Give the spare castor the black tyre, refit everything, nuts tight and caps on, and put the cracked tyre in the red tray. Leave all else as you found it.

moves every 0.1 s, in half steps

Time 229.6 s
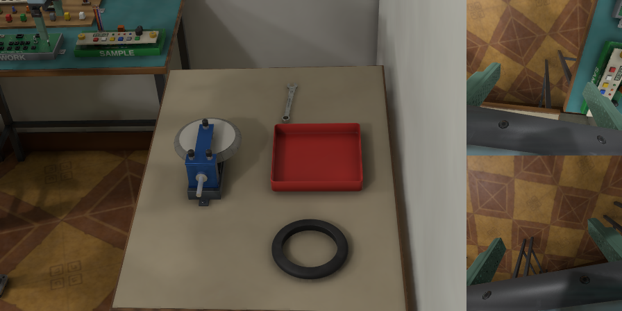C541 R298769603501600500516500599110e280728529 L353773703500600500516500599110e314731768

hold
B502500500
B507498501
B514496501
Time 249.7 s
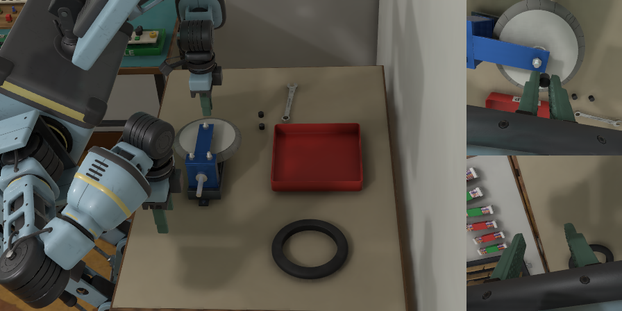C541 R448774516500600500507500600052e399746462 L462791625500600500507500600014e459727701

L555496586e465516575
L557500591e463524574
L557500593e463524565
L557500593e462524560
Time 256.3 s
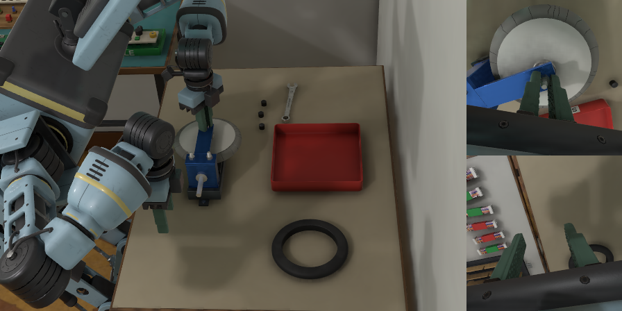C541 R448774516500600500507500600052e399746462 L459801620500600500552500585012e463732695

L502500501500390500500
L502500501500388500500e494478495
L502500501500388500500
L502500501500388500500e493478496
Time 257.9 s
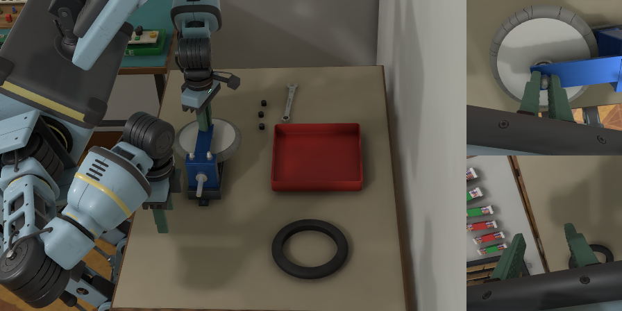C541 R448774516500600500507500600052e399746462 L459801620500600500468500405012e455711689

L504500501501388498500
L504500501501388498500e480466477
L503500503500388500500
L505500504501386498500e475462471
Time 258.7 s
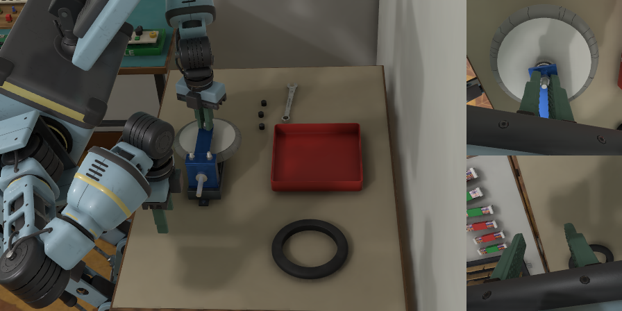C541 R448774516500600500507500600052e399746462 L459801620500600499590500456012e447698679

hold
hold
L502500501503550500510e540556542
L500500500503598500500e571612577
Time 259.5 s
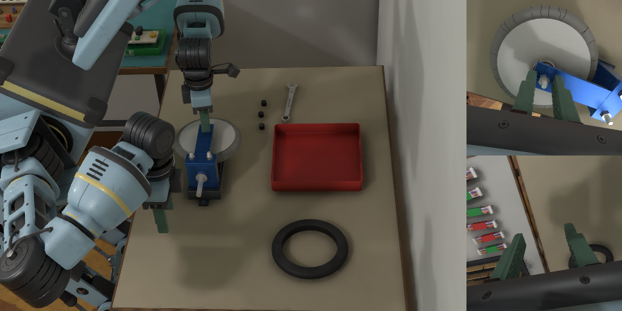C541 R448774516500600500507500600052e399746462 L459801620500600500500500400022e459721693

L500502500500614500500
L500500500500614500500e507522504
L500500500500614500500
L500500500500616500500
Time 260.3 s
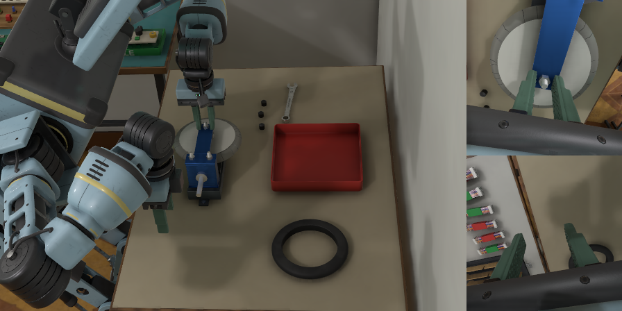C541 R448774516500600500507500600052e399746462 L460801620500600500402500517022e463732695

L500500500500614500500e503510503
L500500500500614500500
L500500500500614500500
L500500500500616500500e503514503
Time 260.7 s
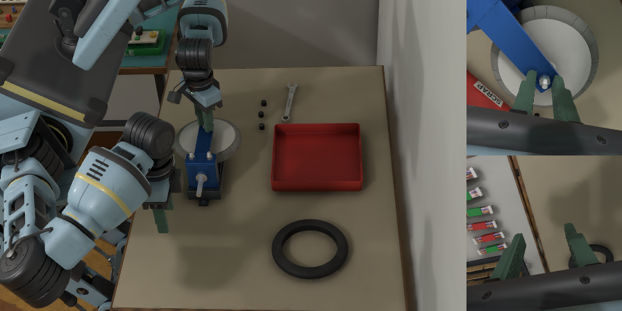C541 R448774516500600500507500600052e399746462 L459801620500600500450500587022e464735696

L500502500500614500500
L500500500500614500500
L500500500500614500500e503514503
L500500500500614500500
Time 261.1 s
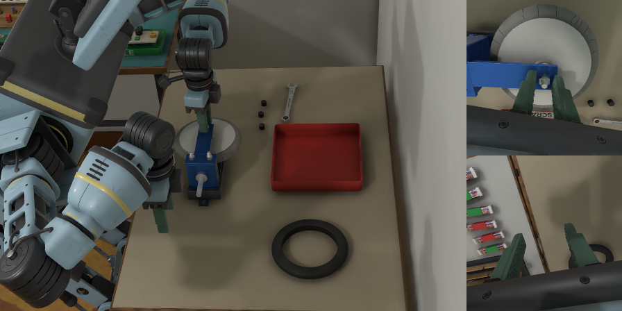C541 R448774516500600500507500600052e399746462 L460801620500600500534500594022e464739696

L498500499500616500500e503512500
L500500500500598500478
L500500500500516500500
L500500500500430500500e498490496
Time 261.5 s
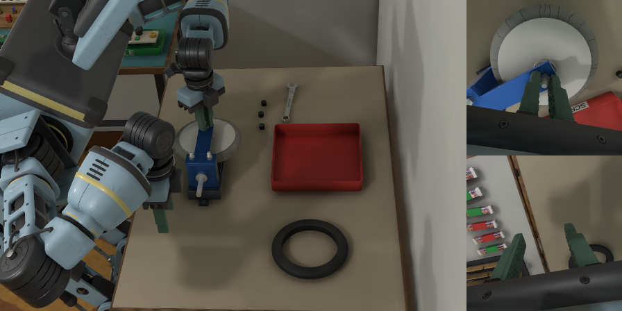C541 R448774516500600500507500600052e399746462 L460801620500600500565500576012e465741696

L498500499500390500500
L498500499500382500500e497482495
L498500499500382500500
L498500499500382500500e497484500
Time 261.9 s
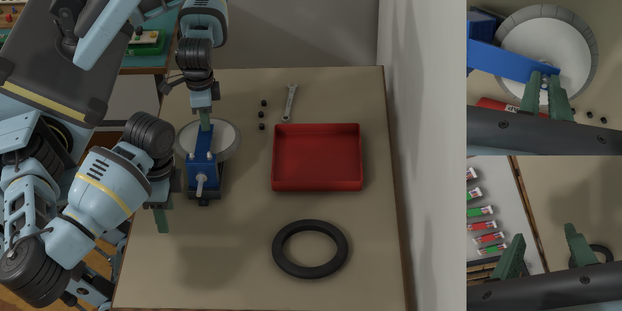C541 R448774516500600500507500600052e399746462 L460801620500600500482500598012e464737696

L498500499499382502500
L498500499500382500500e496480499
L498500499500382500500
L498500499500382500500e496482499
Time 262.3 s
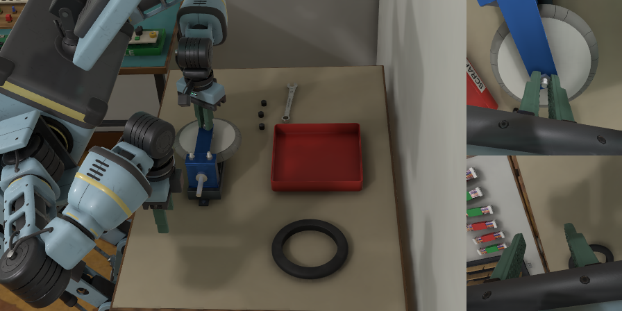C541 R448774516500600500507500600052e399746462 L460801620500600501412500548012e463734695

L500500497500384500500
L500500497500382500500e495480496
L500500497500382500500
L501500498500382500500e494478495
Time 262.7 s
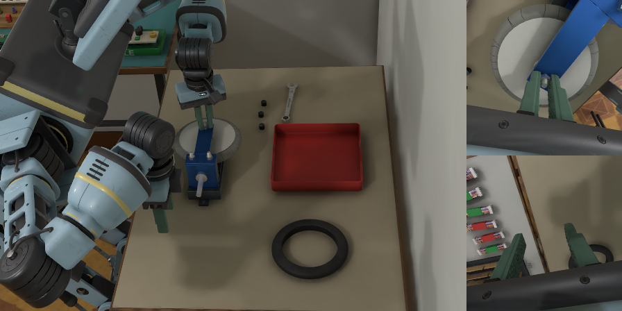C541 R448774516500600500507500600052e399746462 L459800620500600501408500461012e462730695

L501500498498382499500
L501500498498382499500e492476494
L501500498500382500500
L501500498500382500500e492476491
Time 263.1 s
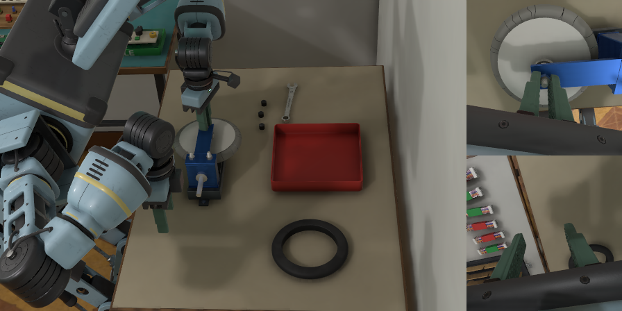C541 R448774516500600500507500600052e399746462 L459800620500600500473500404012e461725694

L501500498500382500500
L501500498500382500500
L503500500500384500500e488470490
L503500500500384500500
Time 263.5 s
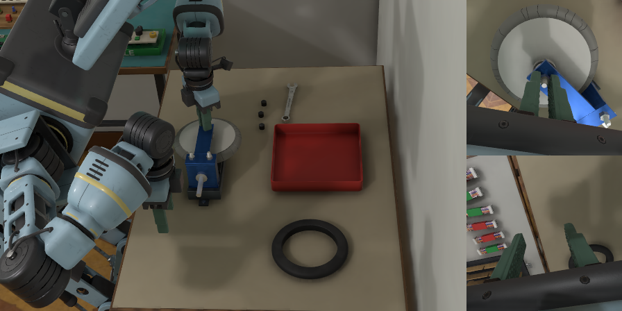C541 R448774516500600500507500600052e399746462 L459800620500600500558500418012e459719692

L502500501501382498500
L502500501501388498500
L502500501500432500500
L502500501500476500500
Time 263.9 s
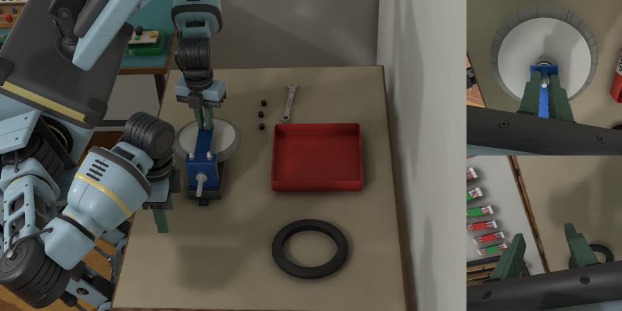C541 R448774516500600500507500600052e399746462 L459800620500600500595500469012e456714690

hold
hold
L502502501500550500510e503508503
L502502501500598500500
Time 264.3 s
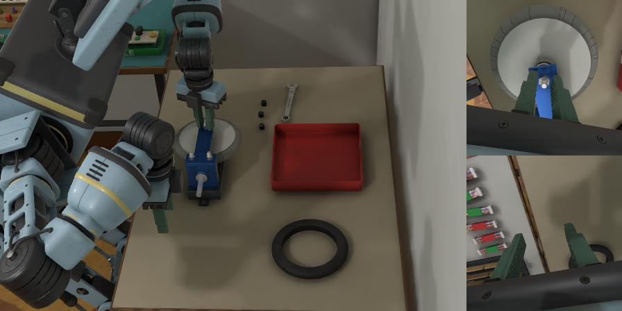C541 R448774516500600500507500600052e399746462 L459801620500600500585500447022e457715690

L500500500500614500500
L500500500500614500500
L500500500500616500500e510524506
L500500500500614500500
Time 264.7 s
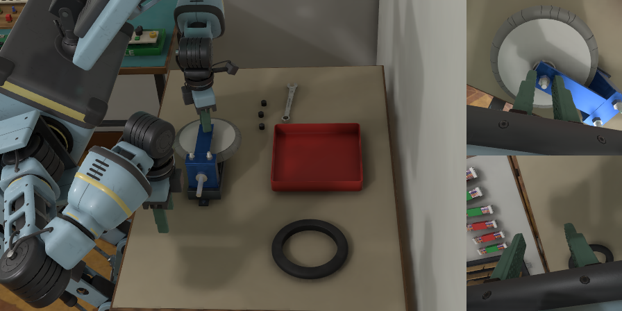C541 R448774516500600500507500600052e399746462 L460800620500600500514500401022e459721693

L498500499498616499500
L500500500498614499500e506522508
L500500500500614500500
L500500500500616500500
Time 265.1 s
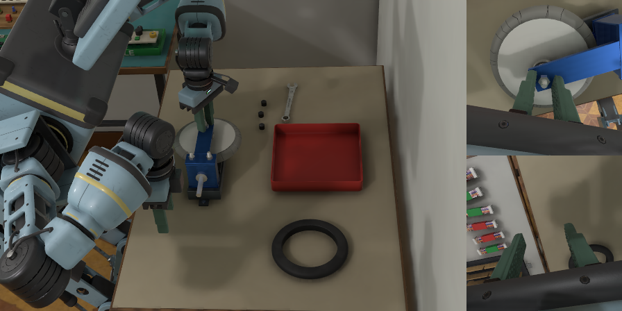C541 R448774516500600500507500600052e399746462 L459800620500600500433500426022e461726694

L500500500500614500500e506518502
L500500500500614500500
L498500499500614500500
L498500499500614500500e505516504
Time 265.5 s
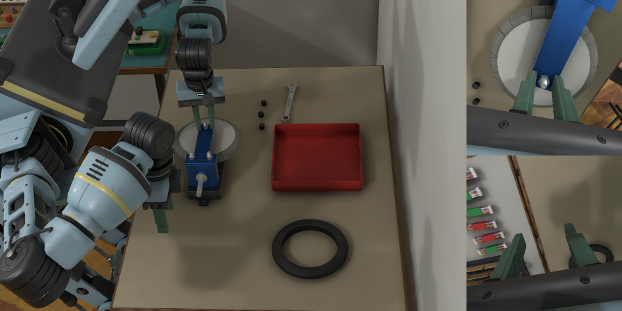C541 R448774516500600500507500600052e399746462 L459800620500600500400500503022e463731695

L500500500500616500500
L500500500500614500500e505518504
L500502500500614500500
L500500500498616499500e502512504
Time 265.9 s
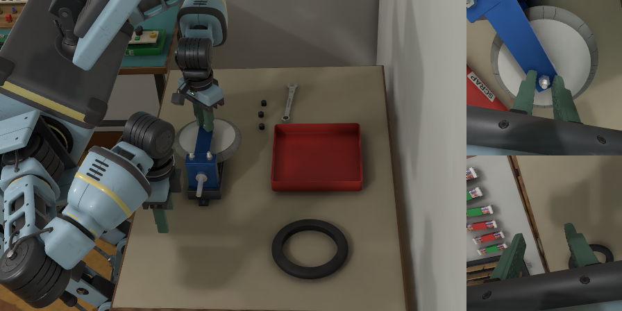C541 R448774516500600500507500600052e399746462 L459801620500600500438500579022e464735695

L500500500500616500500
L500500500500614500500
L500500500500614500500e503514500
L500500500500614500500
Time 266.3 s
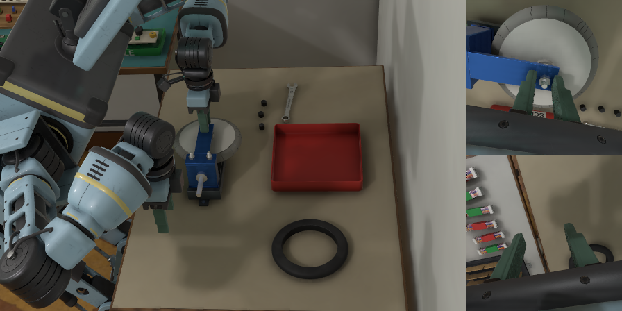C541 R448774516500600500507500600052e399746462 L459800620500600500521500598022e464738696

L501500498500614500500
L500502500500598500478e502508501
L500500500500518500500
L500498500500432500500
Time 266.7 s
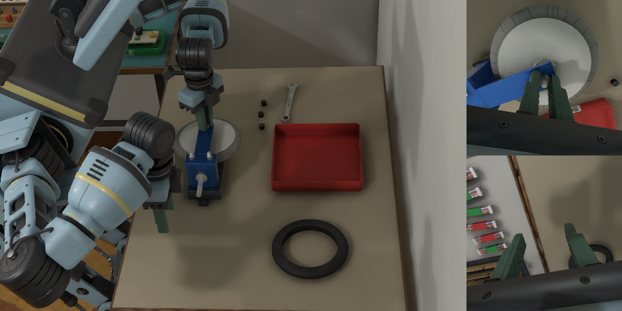C541 R448774516500600500507500600052e399746462 L460801620500600500555500584012e465740696

L498498499500394500500
L498498499500388500500e497482495
L498498499500386500500
L498498499500386500500
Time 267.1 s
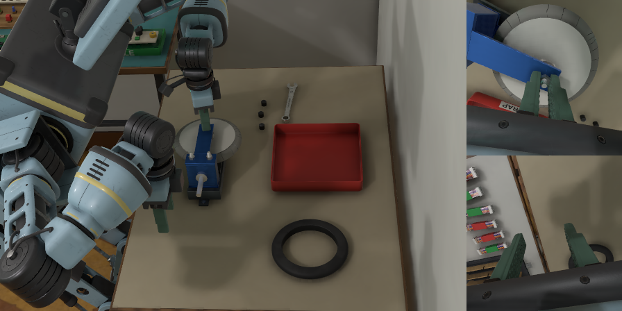C541 R448774516500600500507500600052e399746462 L460801620500600500473500596012e464737696

L498498499500386500500e497484497
L498498499500386500500e495478496
L498498499500388500500
L500498497500388500500e495478496
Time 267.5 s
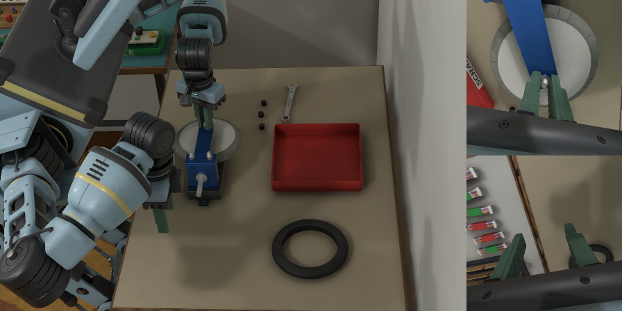C541 R448774516500600500507500600052e399746462 L460800620500600500409500542012e463734696

L500498497500386500500
L500498497500386500500
L500498497500386500500e495482496
L500498497500388500500e493474496
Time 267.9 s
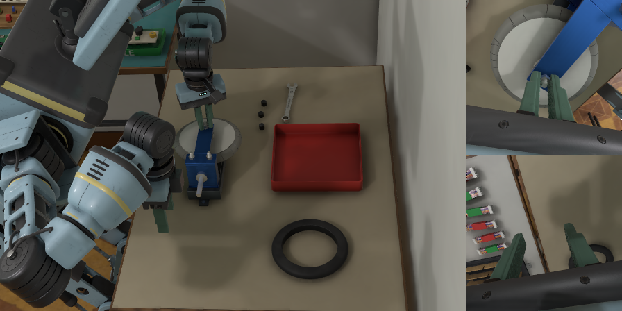C541 R448774516500600500507500600052e399746462 L459800620500600500409500459012e462730695

L501498498500388500500
L501498498500386500500
L501498498500386500500e492474494
L501498498500386500500
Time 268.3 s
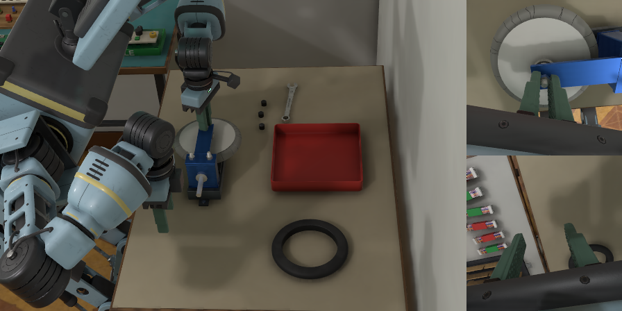C541 R448774516500600500507500600052e399746462 L459800620500600500471500404012e461725694

L501498498500384500500
L501498498500386500500e491474492
L501498498500388500500
L503498500500388500500
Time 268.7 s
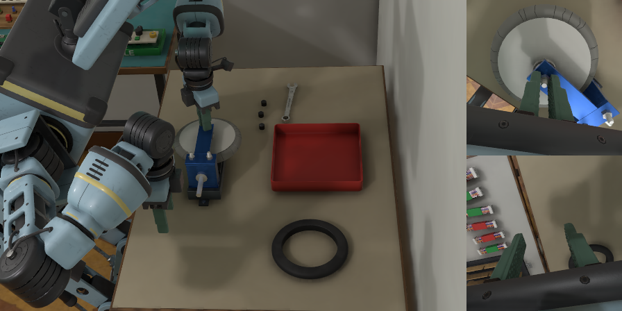C541 R448774516500600500507500600052e399746462 L459800620500600500554500416012e459720692

L503498500500386500500e486470488
L502498501500394500500
L502498501500434500500
hold
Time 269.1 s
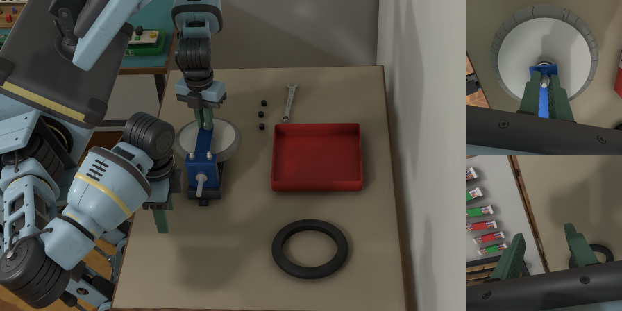C541 R448774516500600500507500600052e399746462 L459800620500600500593500463012e457715690

hold
hold
L502500501500548500510
L502500501500598500500
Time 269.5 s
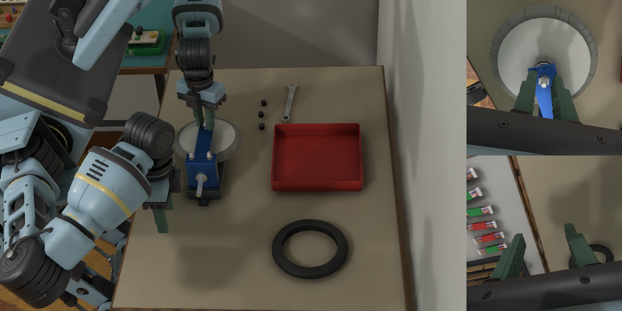C541 R448774516500600500507500600052e399746462 L459800620500600500581500441022e457716691

L500500500500614500500e511524509
L500500500500614500500
L498500499500614500500
L500500500500614500500e509524508
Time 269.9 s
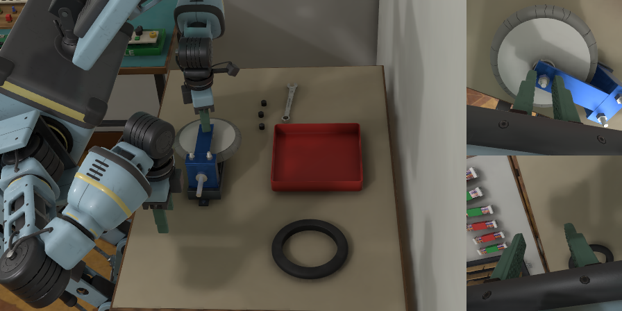C541 R448774516500600500507500600052e399746462 L459800620499600500507500400022e460722693

L500500500498614499500
L500500500498614499500
L499500502500614500500e506520505
L500500500500616500500
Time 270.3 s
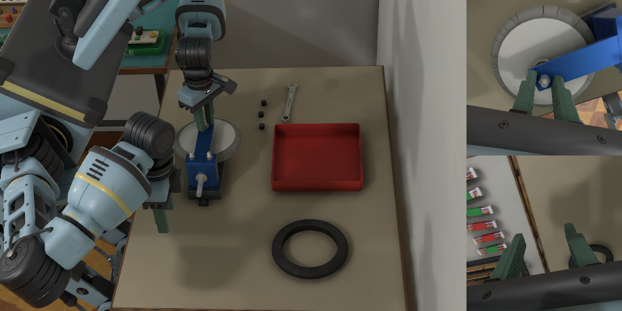C541 R448774516500600500507500600052e399746462 L459800620500600500428500431022e461727694

L501500498500614500500
L500500500500614500500e505516504
L500500500500616500500
L498500499500614500500
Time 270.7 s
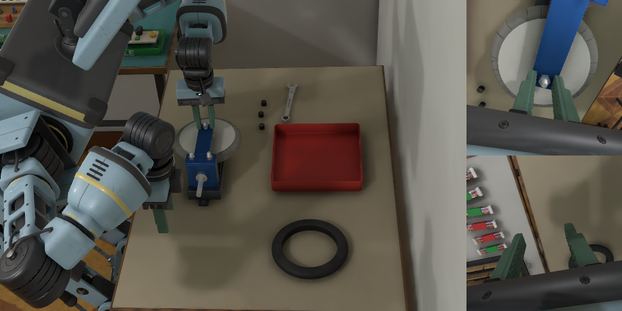C541 R448774516500600500507500600052e399746462 L459800620500600500401500510022e463731695

L500502500500614500500e504516501
L500502500500616500500
L500500500500616500500
L500498500500616500500e504518501
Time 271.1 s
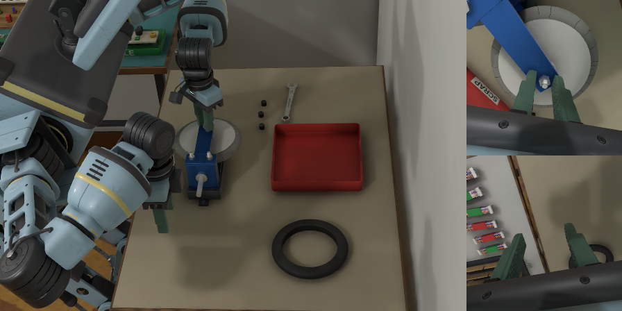C541 R448774516500600500507500600052e399746462 L459800620500600500444500583022e464735696

L500500500500614500500
L498500499500614500500e503512500
L500500500500614500500
L500500500500616500500e503514500
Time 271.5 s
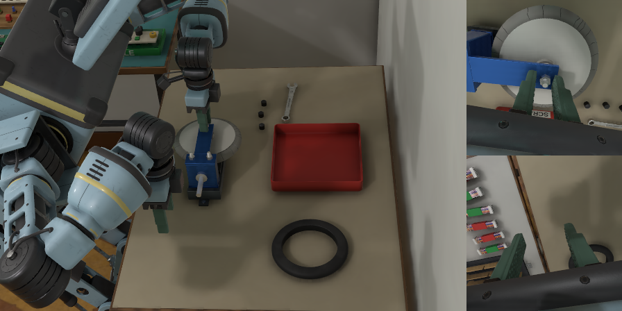C541 R448774516500600500507500600052e399746462 L459800620500600500528500596022e464739696

L500502500500616500500
L500500500500600500478e502508501
L500500500500518500500
L500500500500432500500
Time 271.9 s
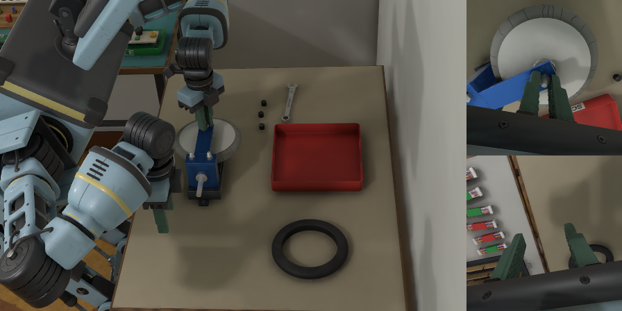C541 R448774516500600500507500600052e399746462 L460800620500600500560500580012e465741696

L498500499500392500500e497484500
L498500499500386500500
L498500499500386500500
L498500499499386502500e496482499
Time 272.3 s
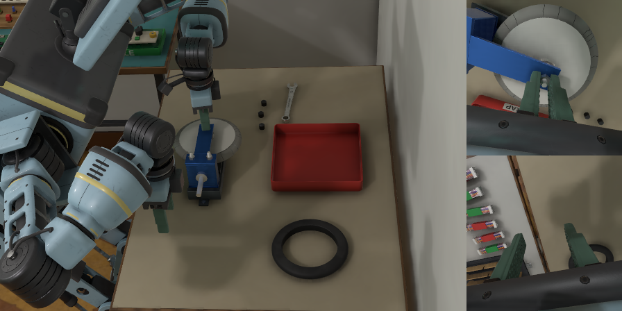C541 R448774516500600500507500600052e399746462 L460800620500600500479500598012e464738696

L498500499500384500500
L498500499500384500500
L498500499499384502500e496486499
L500500497500384500500
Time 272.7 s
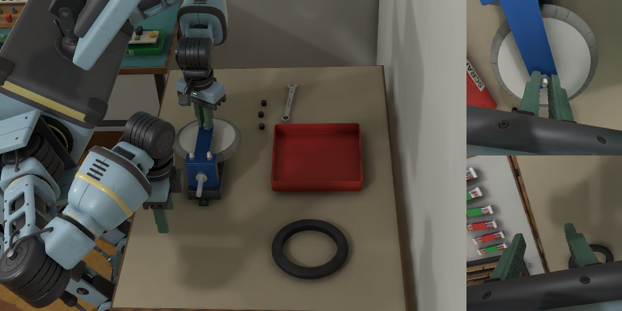C541 R448774516500600500507500600052e399746462 L460800620500600501411500546012e463734696

L500500497500386500500e495480496
L500500497498386499500
L500500497498384499500
L500500497498384499500e494480498
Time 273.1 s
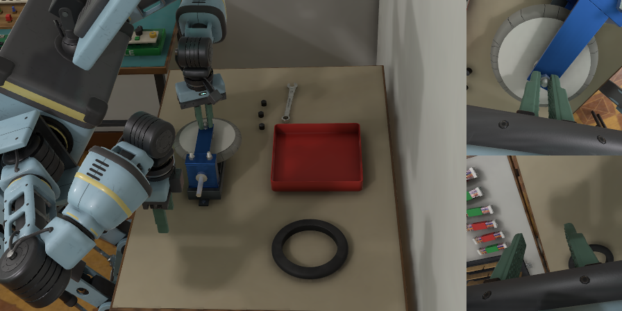C541 R448774516500600500507500600052e399746462 L459800620500600501408500461012e462730695

L501500498498384499500
L501500498498386499500e493478496
L501500498500384500500
L501500498500386500500e492476494
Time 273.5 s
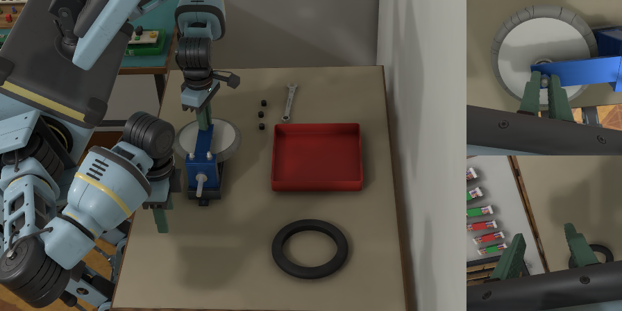C541 R448774516500600500507500600052e399746462 L459800620500600500470500405012e461725694

L501500498500384500500
L501500498500384500500e489470491
L501500498500386500500
L503500500500386500500
